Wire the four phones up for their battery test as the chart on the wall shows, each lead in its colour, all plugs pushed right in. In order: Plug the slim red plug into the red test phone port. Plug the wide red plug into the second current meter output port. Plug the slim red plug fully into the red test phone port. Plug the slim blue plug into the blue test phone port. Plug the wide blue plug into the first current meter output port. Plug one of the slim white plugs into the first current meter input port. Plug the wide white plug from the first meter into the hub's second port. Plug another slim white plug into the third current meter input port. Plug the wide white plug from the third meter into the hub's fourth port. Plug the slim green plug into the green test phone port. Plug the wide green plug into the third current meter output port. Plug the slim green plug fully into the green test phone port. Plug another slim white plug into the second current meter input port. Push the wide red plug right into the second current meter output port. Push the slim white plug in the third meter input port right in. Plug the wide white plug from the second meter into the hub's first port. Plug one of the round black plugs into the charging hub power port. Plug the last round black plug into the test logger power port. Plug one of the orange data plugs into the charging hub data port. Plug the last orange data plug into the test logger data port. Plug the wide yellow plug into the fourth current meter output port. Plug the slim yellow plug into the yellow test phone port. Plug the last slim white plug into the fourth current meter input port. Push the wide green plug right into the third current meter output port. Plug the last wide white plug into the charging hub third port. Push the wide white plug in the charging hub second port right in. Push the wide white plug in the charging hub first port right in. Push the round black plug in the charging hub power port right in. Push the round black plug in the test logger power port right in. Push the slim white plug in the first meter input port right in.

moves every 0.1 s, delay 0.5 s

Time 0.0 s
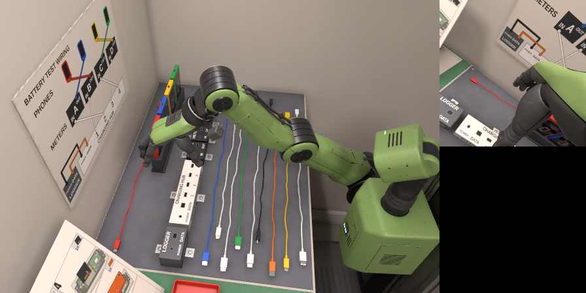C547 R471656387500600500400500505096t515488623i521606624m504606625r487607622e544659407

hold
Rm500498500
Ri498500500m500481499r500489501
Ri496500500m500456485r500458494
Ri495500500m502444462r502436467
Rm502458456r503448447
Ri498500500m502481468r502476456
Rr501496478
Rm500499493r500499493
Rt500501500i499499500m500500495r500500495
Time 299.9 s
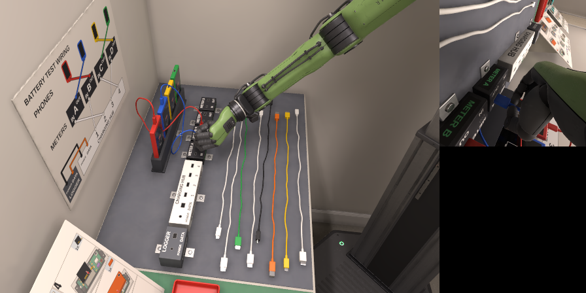C547 R478693442409538516486509401000t518536607i519554609m507543574r490540566e574617459

Rt501508496i502492495m500500497r500500497
Rt500505498i501494497m500500497
R500501500t500507497i501493496m500500497r500501497
R501502500t500506498i501494497m500500497
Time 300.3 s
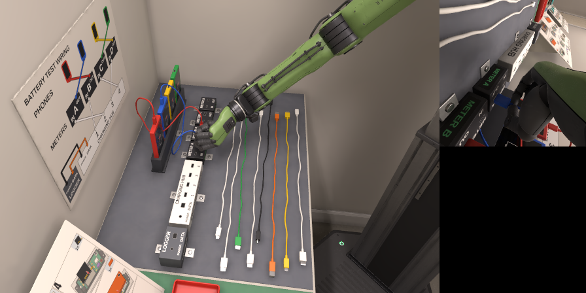C547 R478693442409538516486508401000t518537606i520552607m507544571r490540563e574617459

R501503501t500506497i501493496m500500497r500501498
R501504502t501508496i502492495m500501498r500501499
R502505502t501509495i502491494r500501499
R502506503t501511494i502490493m500501499r500501499
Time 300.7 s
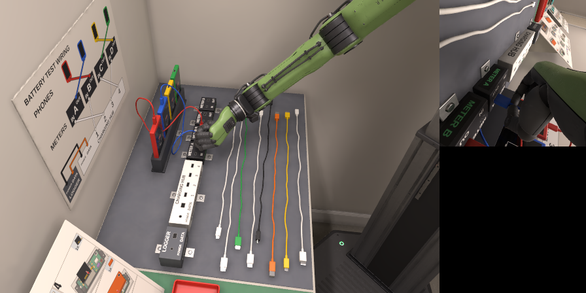C547 R478693442409538516486508401000t518537606i519552608m507544567r490540559e574617459

R503508504501501499500t501511494i501488493r500501499
R503508504t502512493i502487492
R503509504
R503510504501501499500
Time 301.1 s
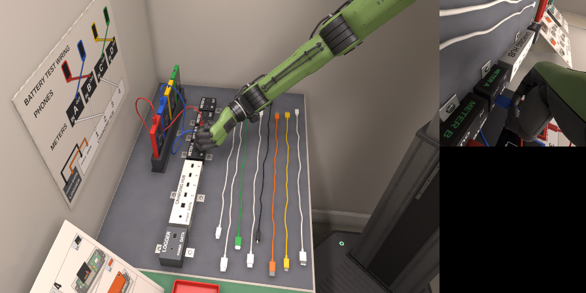C547 R478693442409538516486508401000t517537606i519552608m507544564r490541557e574617459

hold
hold
R500505502500500499500
R498502501t501508495i501493495m500500502r500500502
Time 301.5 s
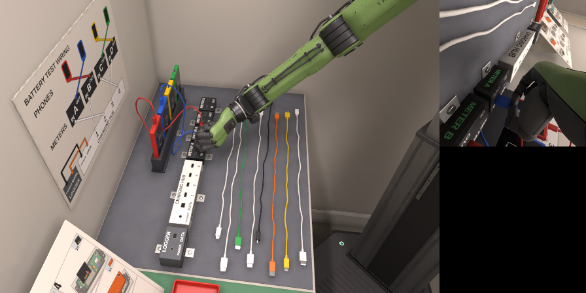C547 R479693442409538516486508401000t517538606i520552608m507545563r490543556e573618458

R499501501t500499499i499504499m499499507r500499505
R501500501500499500500t500492501i498513500m499499506r500496507
R506498500500498500500t500491502i498514501m500499508r500497507
R510496498500497499500t500490503i498513501m500500505r500499506
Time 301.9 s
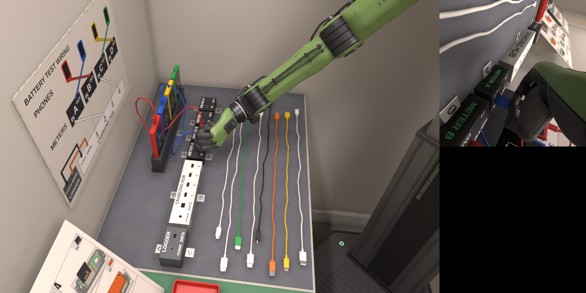C547 R479694442409537517485508401000t517538606i519552607m507545563r490543556e573618457

R513494497500496498500t500496500i499505500m500500505
R514493497500496498500i500501500
R510496498i500498500
hold
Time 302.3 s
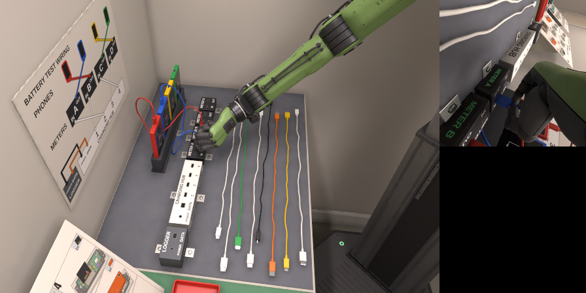C547 R478694443409538516486508401000t517536605i519556607m506544568r490541560e574617459

hold
R500499500500500500500
R500499500
R502499500499500500500t500503500i500497500
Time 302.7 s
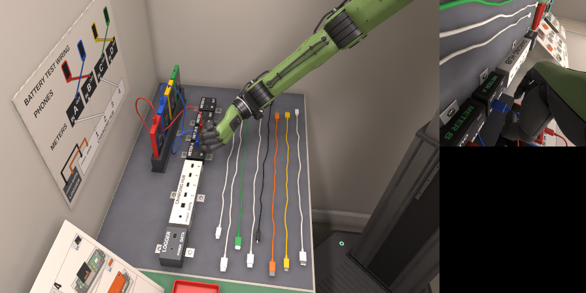C547 R483692442409541512491509401013t517528607i517568608m506544574r490540566e578615464

R511498496497498498500t500503499i500497499m500500499r500500499
R519497491494497495500t500502500i500498500m500500501r500501500
R520497482488501491500t500503499i500496499m500500499r500500499
R515497475483506486500t500500501i500499500m500500501r500500501
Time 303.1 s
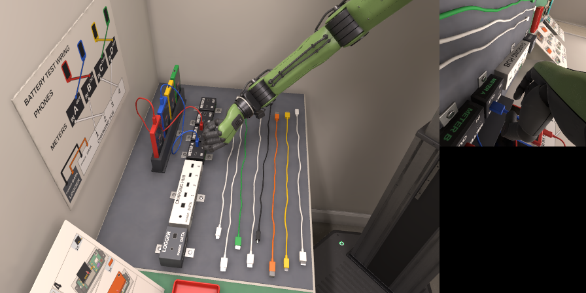C547 R484691441409541511492508401012t517528606i517566608m506543574r490540566e579615465

R509498472481510484500t500502499i500497499m500500499r500500499
R504500473481511484500t500499500i500501500m500500501r500500501
R502501474481512485500t500499500
R501501475481513485500
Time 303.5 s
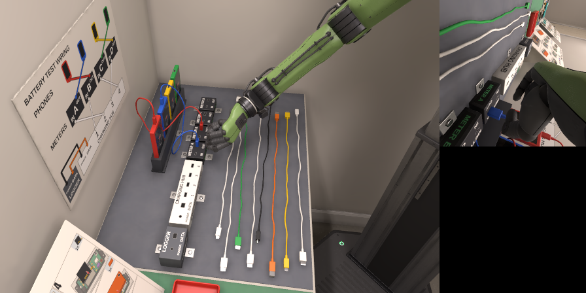C547 R488691439411544507494504400009t517530606i518564607m506543574r490540566e581614468

R501501476482513485500
R501501476482513485500
R501502477482514485500
R501501477482514485500
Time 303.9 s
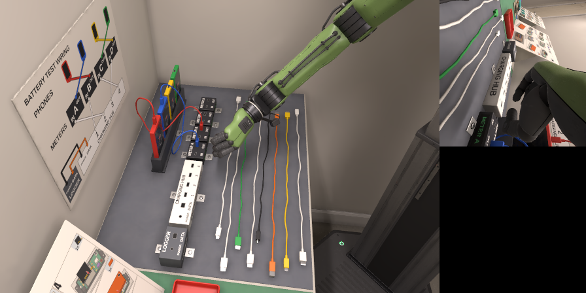C547 R493691428423564503480481404006t517532606i518562607m506543574r490541566e584614468

R501502477483514485500
R502502478483515485500
R503502477483515485500
R504503478483515485500
